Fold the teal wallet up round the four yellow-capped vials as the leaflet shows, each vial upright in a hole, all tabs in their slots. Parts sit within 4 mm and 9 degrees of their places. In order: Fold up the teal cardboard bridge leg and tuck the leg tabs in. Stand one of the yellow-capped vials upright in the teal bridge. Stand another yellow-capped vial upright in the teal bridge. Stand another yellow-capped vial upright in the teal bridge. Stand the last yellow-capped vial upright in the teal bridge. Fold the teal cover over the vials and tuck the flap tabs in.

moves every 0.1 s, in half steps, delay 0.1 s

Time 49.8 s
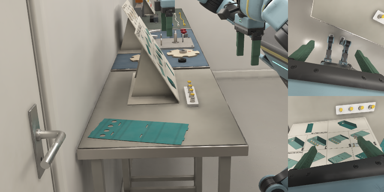C520 R518570620500600500511500401110e572543667 L574574529500600501489499599110e584543457

hold
B500501500
B502505498
B503510497
B505515495
B506520494
B508524493
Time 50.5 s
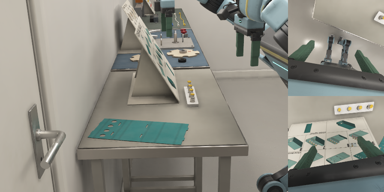C520 R518570618500600500510500400110e572543664 L573574526500600501490499600110e582543453

B509527492
B510530490
B511533489
B512535489
B512536489
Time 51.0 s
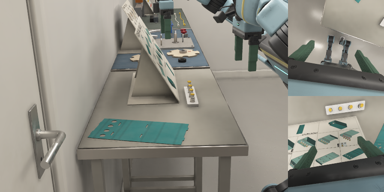C520 R516570607500600500507500400110e572543651 L568574514500600501494499600110e575543440

B512536488
B512537488
B512536489
B512535489
B511533490
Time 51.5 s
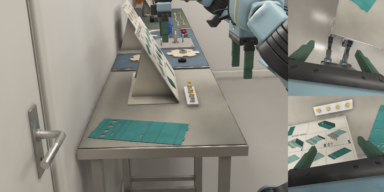C520 R514570592500600500502500400110e571543635 L561574497500600501498499600110e565543424

B510530490
B509526491
B508523493
B506519494
B505515495
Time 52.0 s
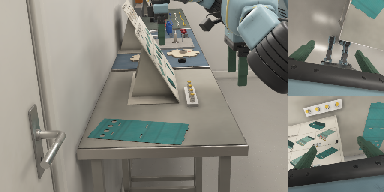C520 R511570581500600500499500400110e570543621 L555574484501600501502499600110e557543411

B503510497
B502505499
hold
hold
hold
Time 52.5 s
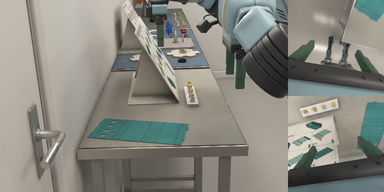C520 R510570578500600500498500400110e569543617 L553574480501600501503499600110e554543407

hold
hold
hold
R498502496500504500460 L495504503503500500460
R492510479501526498460 L467518522513498501460
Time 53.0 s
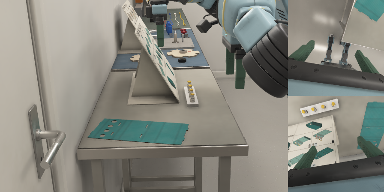C520 R510570578500600500497500400110e569543617 L553574481500600501503499600110e554543407

R482520460501548498460 L440536541523498501460
R477524450501558498460 L425546549528498501460
R478524449501560498467 L425546552531496501460
R480524450501560498500e478490462 L425544552530496502460
R478524449501558498500e479490460 L425542552530496502460
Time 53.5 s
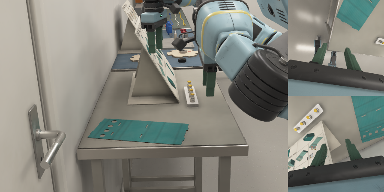C520 R505575566502600501453502412046e564542611 L536584492500597524500476597040e548554407

R478524449500558497500e478492459 L425544552530498502467
R478526449500560497500 L425546552531498504500
R480524450501560498500 L425546552533496502500e483552507
R480524450501560498500 L428544551531496501500
R478524449501560498500 L428544551530496502500
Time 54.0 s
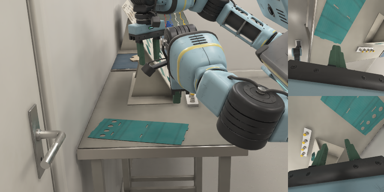C520 R500582553505600501413505451046e558541599 L516596506498587549497451587000e543568409

R478524449501560498500 L427546550530496502500
R478524449501560498500e483498453 L428548549531496504500
R480524450501560498500 L431548548531496504500
R480524450501558498500 L432550547531496501500
R478524452501554498500 L436554545528498501500
